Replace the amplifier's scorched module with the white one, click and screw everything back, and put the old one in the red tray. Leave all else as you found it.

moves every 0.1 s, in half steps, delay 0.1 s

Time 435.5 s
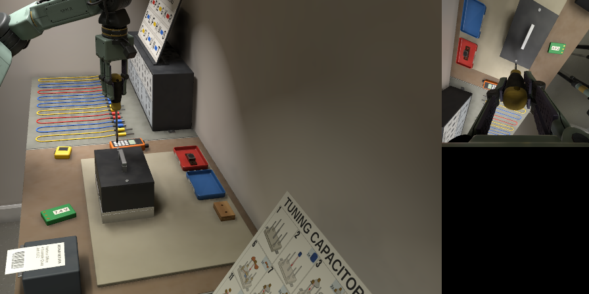C527 R437611548498600505425501434032e359585568

R501502498500542500500
R502504496499584502500e505516509
R502506496499598502500e499510506
R502506496500596500500e494506504
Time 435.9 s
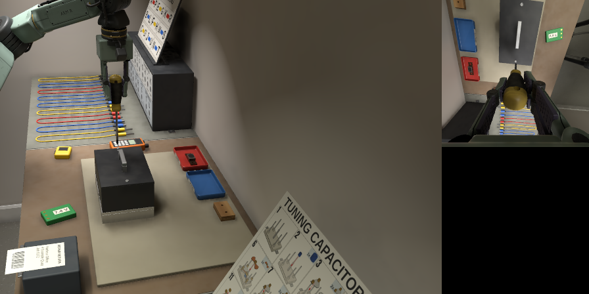C527 R438612548499600505403501476032e359588570

R502506494500602500500e492506503
R503506497500592500500e496510505
R502510496500558500500
R501514498500528500500e498512506
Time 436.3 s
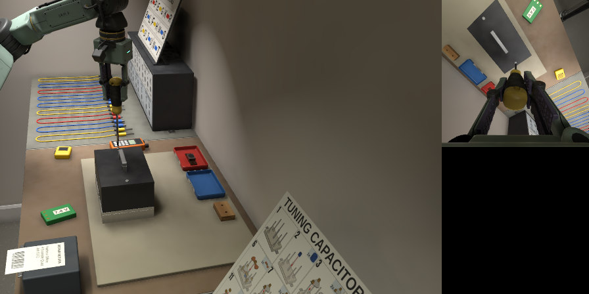C527 R438614547503600504407501538032e359590571

R500510500500552500500e491502500
R500504500499592502500e488502502
R500506500499612502500e494510504
R500504500499616502500e496510505
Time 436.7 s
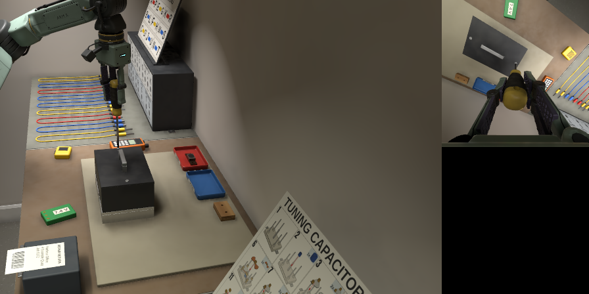C527 R438615547505600502444501583032e357591571

R500504500497614501500e495504502
R500504500497616501500e500508504
R500502500499614502500e501506503
R500502500499616502500e502502501
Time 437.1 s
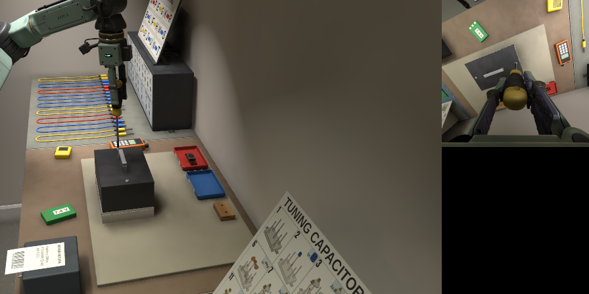C527 R438615547504600498527501596032e357592572

R500502500497614501500e501498498
R500502500497616501500e506500501
R500502500499614502500e513504501
R501502498499618502500e512498498
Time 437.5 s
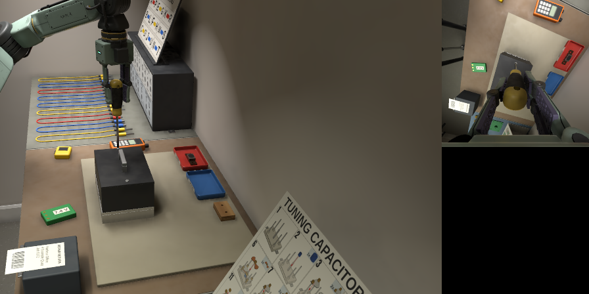C527 R438615547501600495590501543032e359592572

R500502500500618500500e504490495
R498502499497616501500e508494497
R500502500497614501500e511500500
R500502500499616502500e510494498
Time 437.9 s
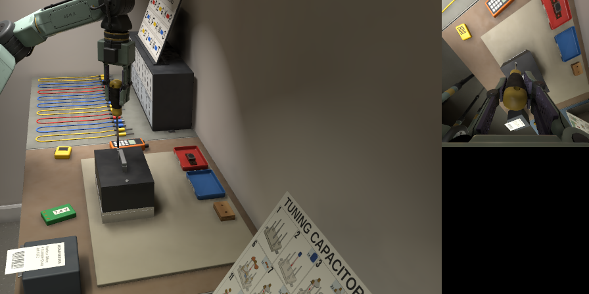C527 R438615547497600496591501458032e361591571

R500502500499616502500e508494497
R500502500500618500500e509502500
R500502500499614502500e515514505
R500502500499606502500e509512504
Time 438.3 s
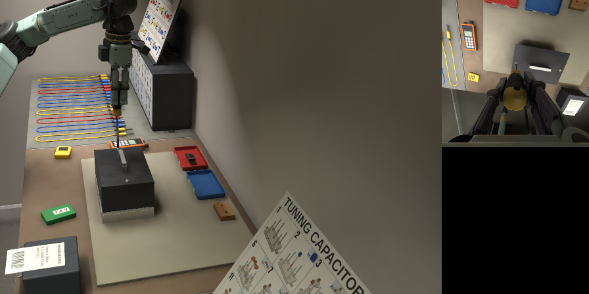C527 R438615547495600500535502406032e362590571

R500502500500564500500
R500502500500524500500e497500501
R500502500
hold
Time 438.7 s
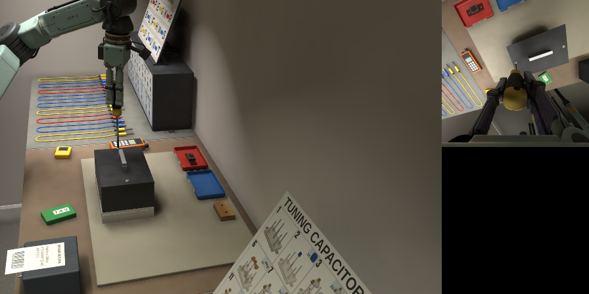C527 R438615547495600502496501400032e363591571

R500500500
R500494500
R500488500500492500500e496486494
R500490500500450500500e485466485
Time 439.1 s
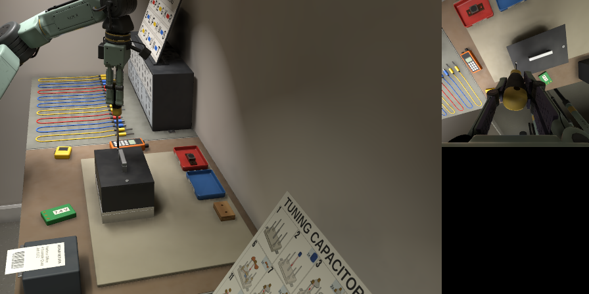C527 R438614547495600502498501400032e363590571

R500496500500406500500
R500498500500386500500e481474488
R500498500500384500500e490496498
R499498502500382500500e490502502
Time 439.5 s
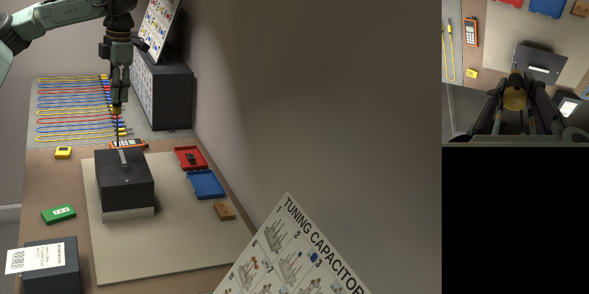C527 R438613547495600497570502428032e359585568

R499500502500382500500e491506505
R500500500500384500500e489506504
R501500498502382501500e490506502
R500500500502382501500e490506502
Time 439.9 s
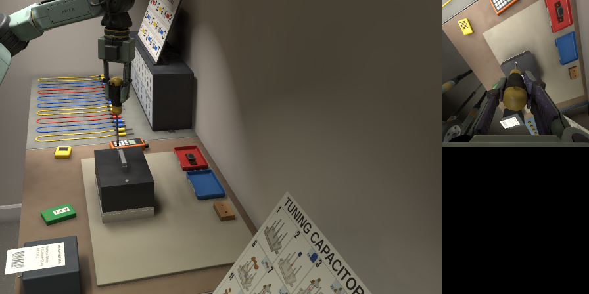C527 R438613547499600495600502509032e357586569

R500500500500382500500e488506503
R500500500500382500500e490504502
R500500500500382500500e493504501
R500498500500382500500e495504502
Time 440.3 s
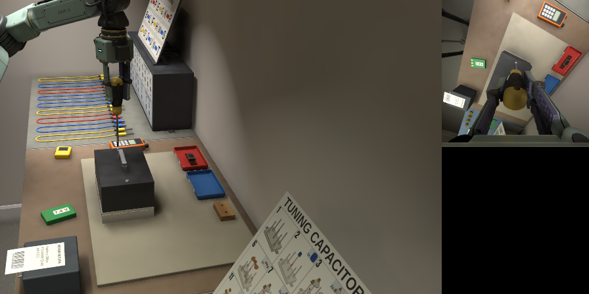C527 R438613547503600496556502583032e355587569

R500498500500380500500e494498499
R498500499500382500500e498496499
R500500500500382500500e502502501
R500500500500380500500e504500500
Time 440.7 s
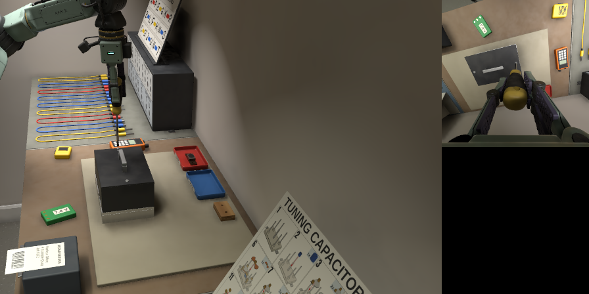C527 R438613547505600500470501595032e355587569

R500500500500380500500e508496497
R500498500500380500500e510496498
R500500500500380500500e511494496
R500500500500384500500e512496498
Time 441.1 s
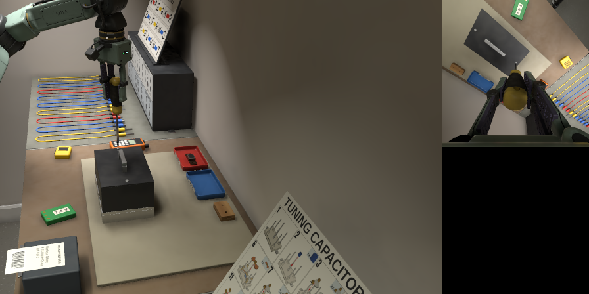C527 R438613547503600504407501536032e356586569

R500500500500390500500e511492496
R500508500500430500500
R500514500500484500500
R500510500500546500500
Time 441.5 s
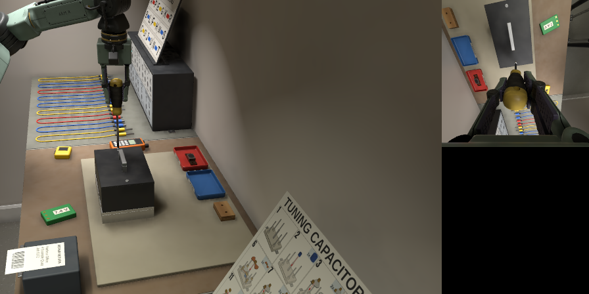C527 R438615547500600505401501486032e357585569

R500504500500594500500e513542521
R500504500500616500500e504532515
R500504500497618501500e493512506
R500502500497618501500e492508503
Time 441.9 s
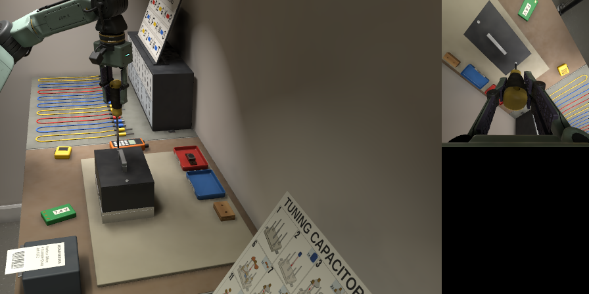C527 R438615547504600504419501559032e358591571

R500502500500620500500e498512506
R500502500500622500500e498508504
R500502500499620502500e494498499
R500502500499618502500e498500499
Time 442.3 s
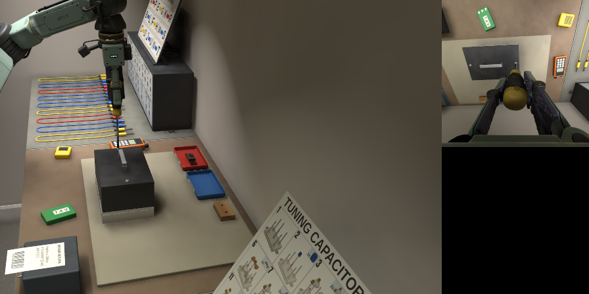C527 R438615547505600500486501599032e357592572

R500502500499618502500e506506502
R500502500500618500500e508504501
R500502500500618500500e503494497
R500502500499618502500e505494498
